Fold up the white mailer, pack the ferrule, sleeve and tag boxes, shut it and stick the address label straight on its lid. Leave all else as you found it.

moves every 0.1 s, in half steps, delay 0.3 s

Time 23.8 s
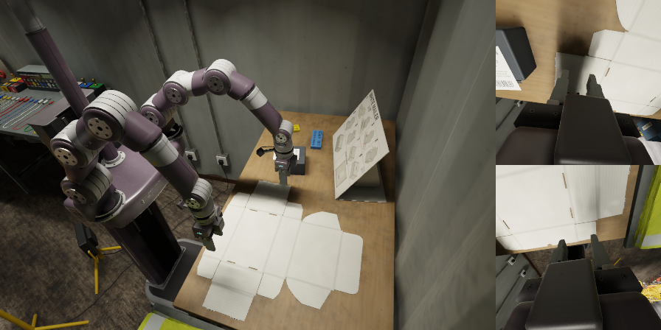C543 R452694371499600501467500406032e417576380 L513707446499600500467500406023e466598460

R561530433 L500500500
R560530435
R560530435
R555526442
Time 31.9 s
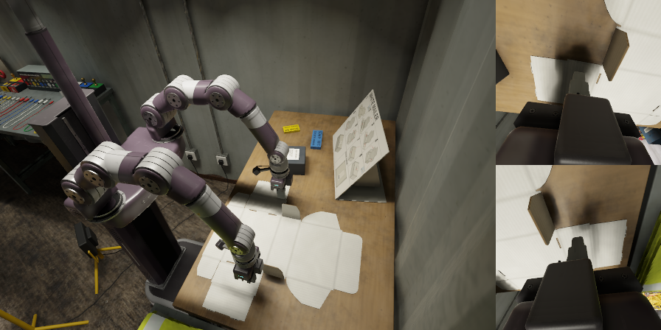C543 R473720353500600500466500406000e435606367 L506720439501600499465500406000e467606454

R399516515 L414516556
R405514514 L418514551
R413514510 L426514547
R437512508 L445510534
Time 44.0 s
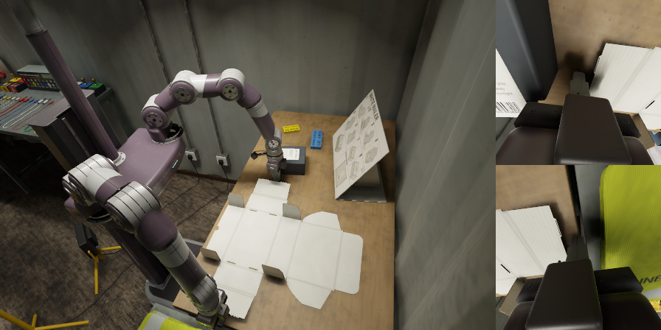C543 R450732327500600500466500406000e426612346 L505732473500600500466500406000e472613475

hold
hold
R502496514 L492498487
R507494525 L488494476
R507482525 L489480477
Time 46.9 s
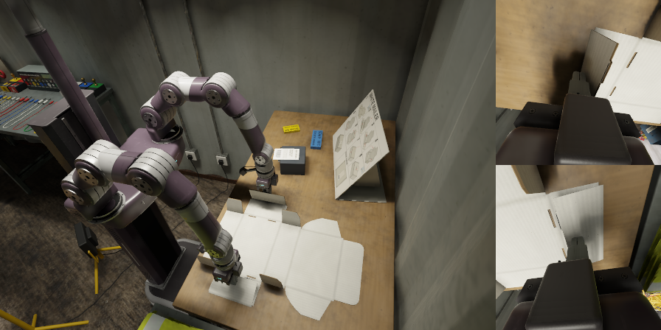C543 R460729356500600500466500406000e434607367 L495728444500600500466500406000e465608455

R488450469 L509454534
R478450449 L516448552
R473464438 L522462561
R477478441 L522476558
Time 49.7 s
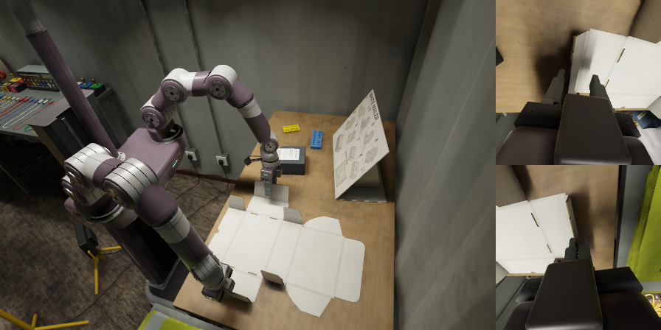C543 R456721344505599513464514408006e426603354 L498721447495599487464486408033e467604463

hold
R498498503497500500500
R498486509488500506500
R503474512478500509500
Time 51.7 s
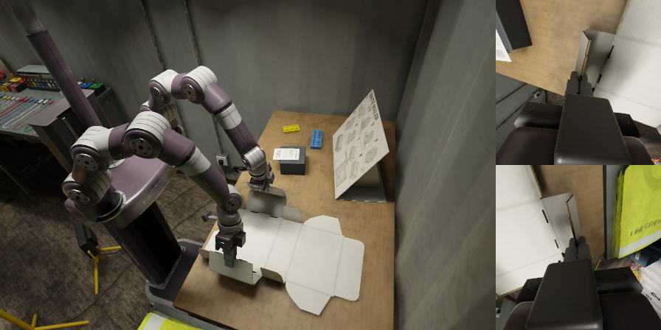C543 R462705358487594467466465413006e431593383 L493705434511595528465530411007e453595443

R494520488503502500500 L512532538493500502537
R495510496503502500500 L507528530493500502500
L503520517
L500510507497500500500
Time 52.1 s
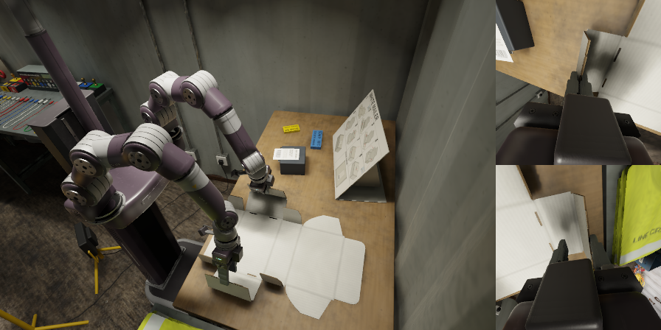C543 R459711351489595472466470411044e432596377 L495709437512595530466532412007e453597442

hold
hold
hold
hold
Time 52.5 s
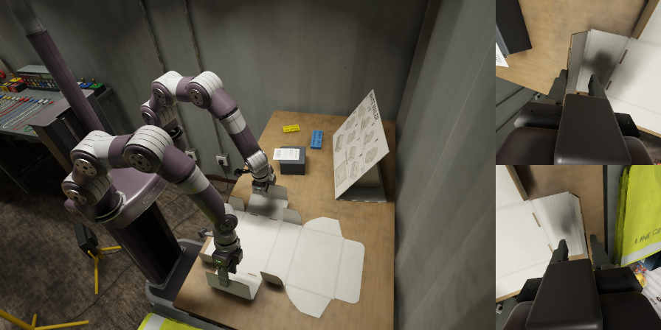C543 R459712351489596473465471411044e432597376 L495713440511596527465529411044e456599444

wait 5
R499474512503484500500 L498478493499514502500
R498450523506468502500 L498458486498528506500
R493448532508462503500 L497452483497532508500
R493460540508462503540 L499460484495532506540
R490474547508464503540 L510474480495532506540
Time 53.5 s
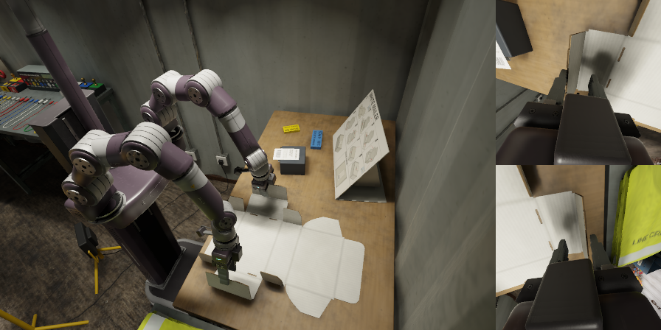C543 R459709353491596473473472408044e431595376 L496710439512596526458528414044e455598445

R485484554508464503539 L521486478497532508540
R483492560508464503500 L527494477497532508515
R484498563508464503500 L527498477495532506500
R483504564506464505500 L527500477495532506500
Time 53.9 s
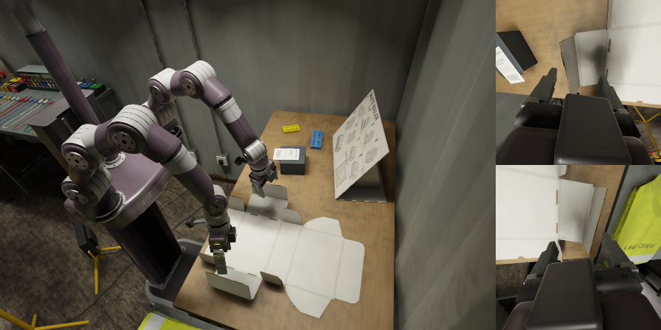C543 R457701362496597477500477403084e426586381 L497702435513597520437523426084e453592446

R485508564508464503500 L525500476495532506500
R488510563508464503500 L525500476495532506500
R488512563509464504500 L528500476496532505500
R488514563509462504500 L525506476496532505500
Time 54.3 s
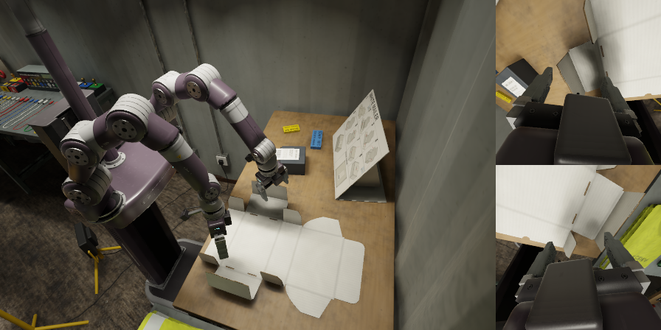C543 R454701375499598481528482406094e423583388 L504702430511598514419517443094e456594445

R489514562508462503500 L519510477495532506500
R489516562508464503500 L514518478495532506500
R491520560508464503500 L512522477495532506500
R492526554508464503500 L512526477495532506500
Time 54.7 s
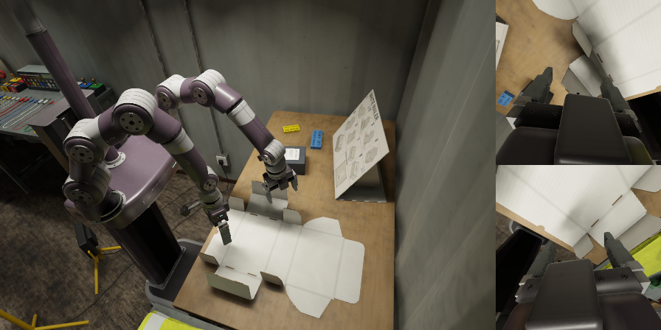C543 R452704389501599487555488417094e424583395 L509704424509599509407512465094e459599445

R496532549510464503500 L511526478496532505500
R498540546510464503500 L511526478496532505500
R500546544508464503500 L509526477495532506500
R500550540508464503500 L511524478494532505500
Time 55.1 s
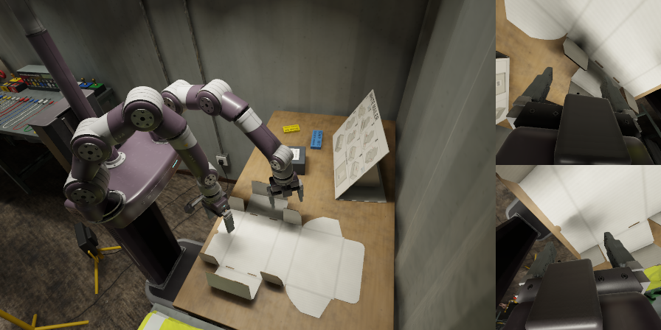C543 R451709402502600492576494435094e426586402 L513709419505600504401506489094e463606443

R501548536509466502500 L510522480494528505500
R501528523506480499500 L505514486498518503500
R498508509501494498500
hold
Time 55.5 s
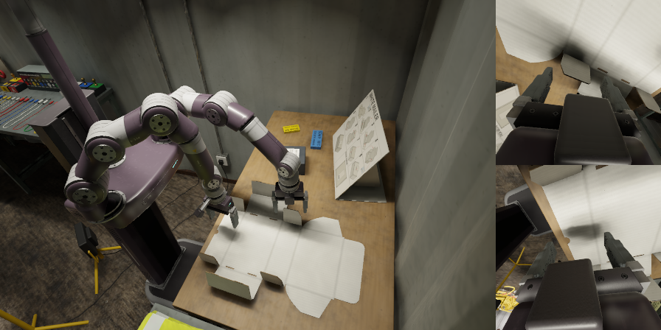C543 R451720411500600499591500458094e432594407 L515715414501600500401501513094e465615442

R497498500500500500500 L497496500
R498498499
R501506498 L498502499
R504534498500500497500 L497526498
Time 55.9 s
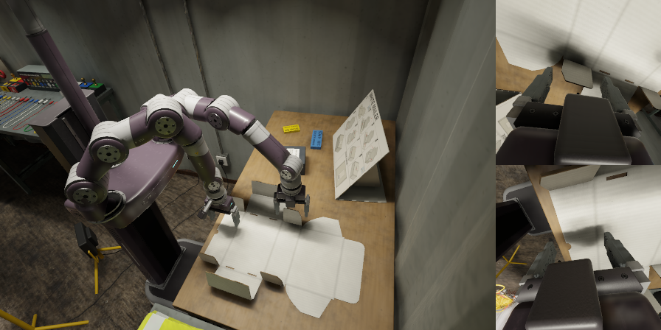C543 R451722413500600500593500464094e433597409 L516716413500600500402500519094e466619441

R507562498 L495552496
R504554498500500497500 L494564495
R501530498 L495560494
R497512500 L490546497
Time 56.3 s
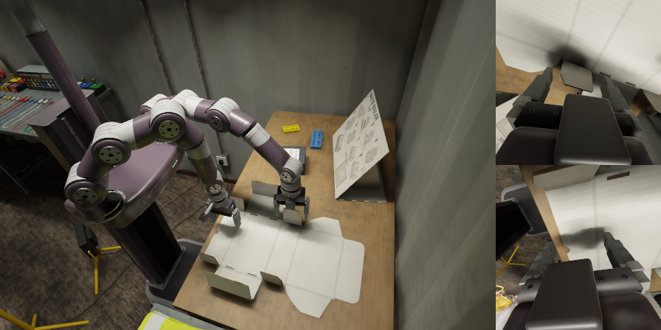C543 R452727413501600500593499464094e435600409 L516720413500600500402500518094e466621441

L489532502
L493516502
hold
hold
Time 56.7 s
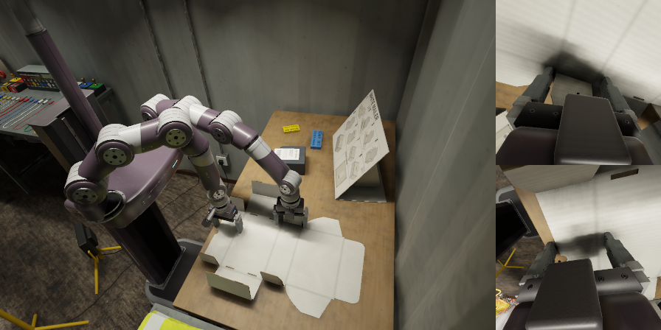C543 R453733413502600499593497464094e437608410 L514732412500600500402500518094e467632440

R500506500502500501495
R504508498
R502508497499500502495
R500508497500500503495
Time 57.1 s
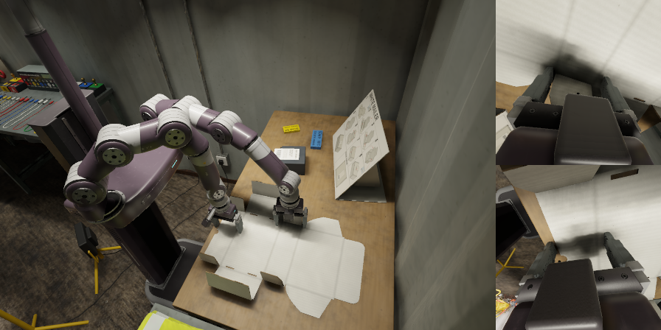C543 R453733412502600499593497464093e437608410 L514732412501600499402501518093e467632440

R500506497503500510500
R498504499506500519495
R498500499511500528500
R498496499514500535500 L496508502
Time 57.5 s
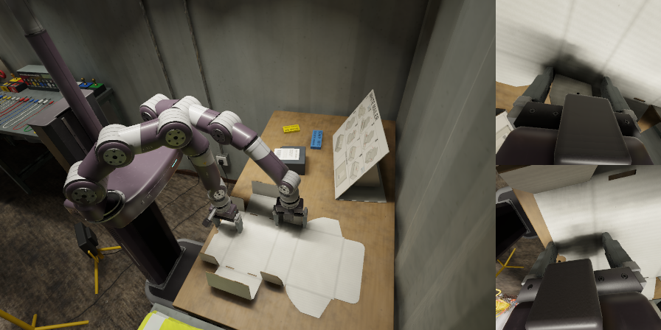C543 R453733412502600499593498464088e437608409 L514732412501600499402501518093e467633440

R498496499516500539500
R498496499516500539504
R500496500516500539500
R500498500514500538504
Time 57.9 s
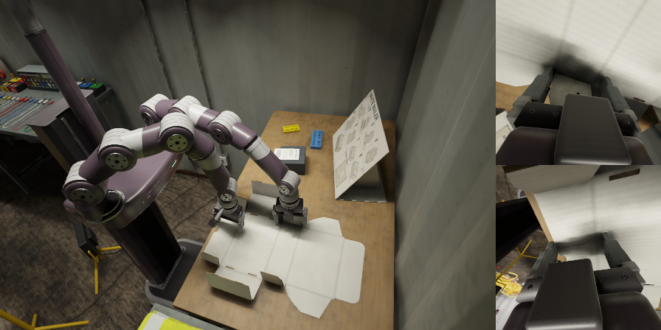C543 R454730412482598507591520464086e440609405 L514732412501600499402501518094e467633440

R497502500511500526500
R494508501506500512504
hold
R494512501502500504504
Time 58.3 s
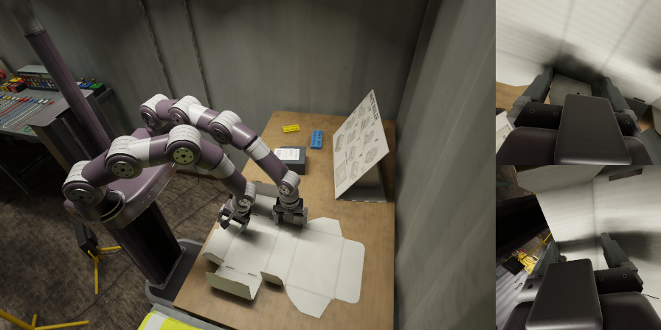C543 R455727412458590516584544468083e444615400 L514732412501600500402501518094e467632440

hold
R494512501502500504504
hold
R497512500502500504504
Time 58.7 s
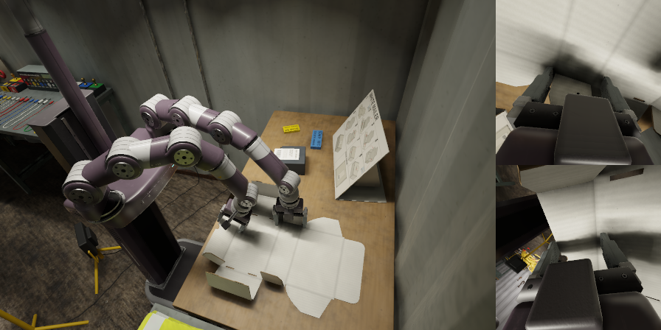C543 R454727412458589516583545468080e444617399 L514732412501600499402501518094e467633440

R494510501502500501515
R490506503498500493500
R490506503493500482500
R498514499489500474500
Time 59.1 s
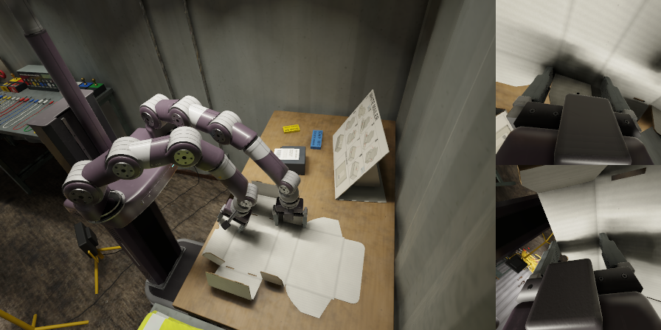C543 R454727412457589517583546468077e444617399 L514732412501600499402501518094e467633440

R501518498487500471500
R502520497488500469500
R502520497488500466500
R504520495485500467500
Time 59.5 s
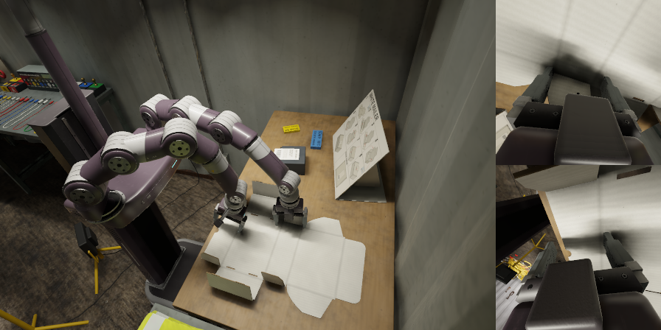C543 R453728413472595510589530466092e442611402 L514732412501600499402501518094e467632440

R504516498489500474500
R507506498497500488500
R512492497
R511476496
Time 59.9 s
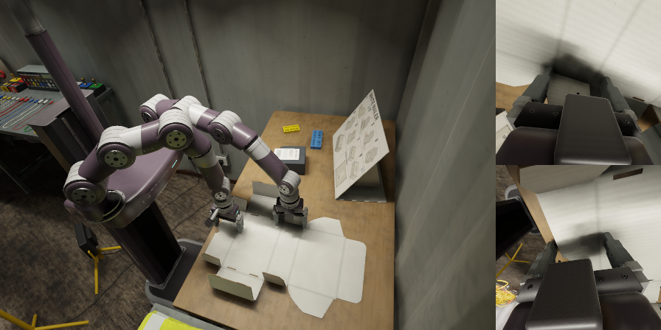C543 R453732412497600501593503464093e439608408 L514732412501600499402501518094e467633440

R514464495
R519462491
R528462489
R541464485
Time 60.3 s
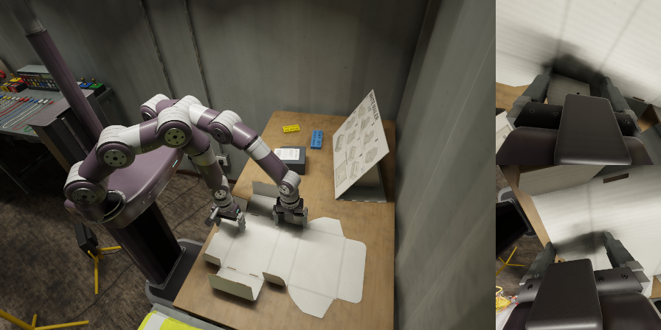C543 R456729411500600500593500464094e438606408 L514732412501600499402501518094e467632440

R538472488500502497466
R522484497
R510494500500502493460 L488510503
R496500502498502496460
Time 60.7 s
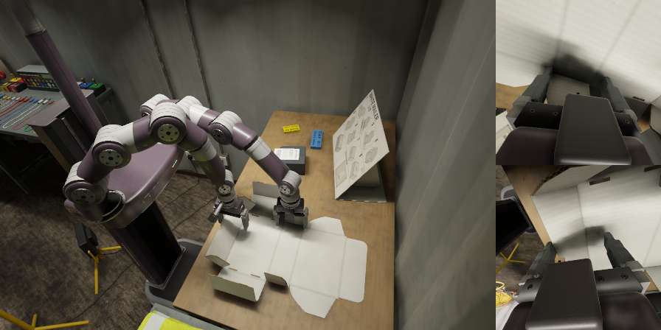C543 R460721409497600500594502465091e436600405 L515732412501600499402501518094e467633440

R495498504498502496463
R496498502
hold
hold
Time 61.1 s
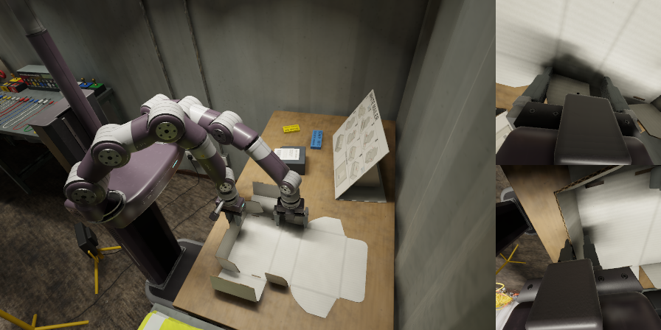C543 R461720409499600500593501464009e436598404 L515732412501600499402501518094e467633440

R493500500
hold
hold
L500478507500514500500
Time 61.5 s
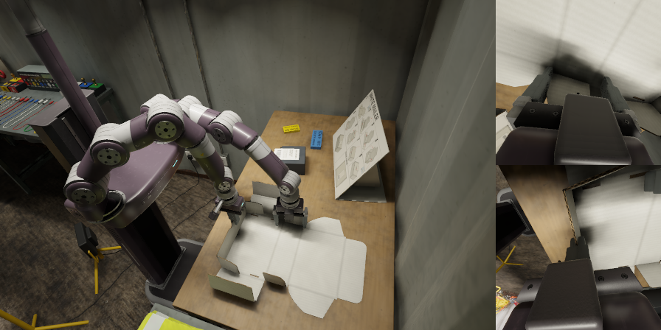C543 R462719409502600500594498465003e435598405 L515732412501600499402501518094e467632440

L501450513500528500500
L495448514500526500500
L482462514500518500500
L475466514
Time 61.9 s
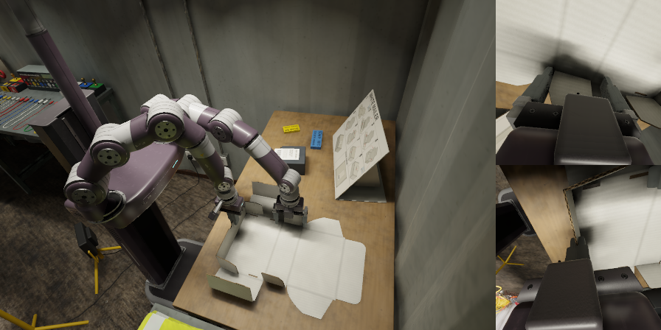C543 R461720409501600500593499464003e435598405 L515729413501600499403501526094e467630440

L471464513502502501500
L461464516
L453466520
L445476524
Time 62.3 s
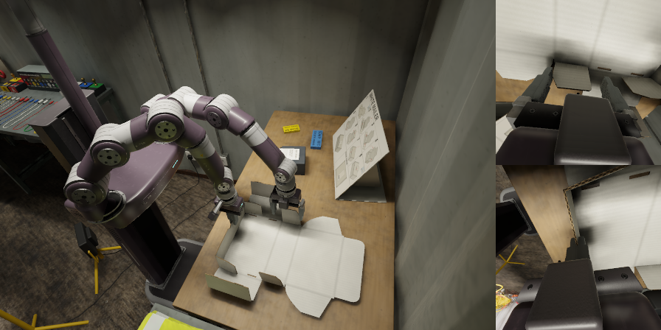C543 R461720409500600501593500464002e435598405 L512720415501600499407502536094e466618442

L441486526
L441494526
L445504524
L452514522
